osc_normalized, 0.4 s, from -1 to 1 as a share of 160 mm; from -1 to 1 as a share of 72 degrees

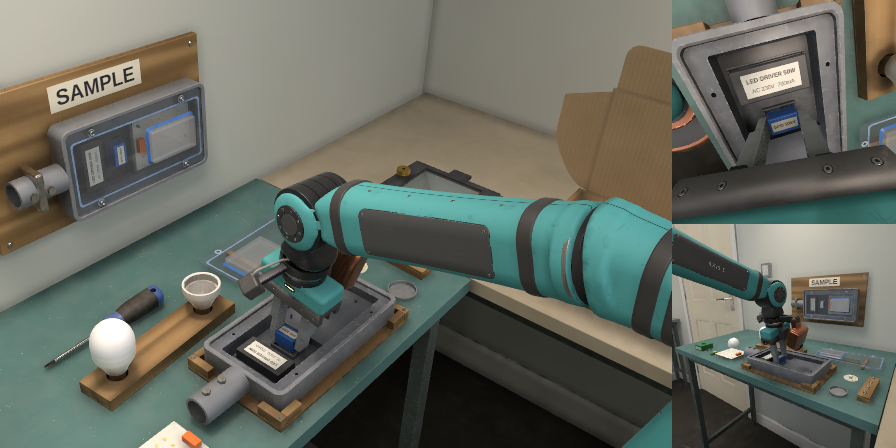R 434 109 45, 16 7 -98, 91 37 17, 36. Camera -264 468 751, 71 -43 -55, -49 -87 5

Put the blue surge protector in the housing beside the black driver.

[0.000, 0.002, -0.021, 0.000, 0.000, 0.000, 1.00]
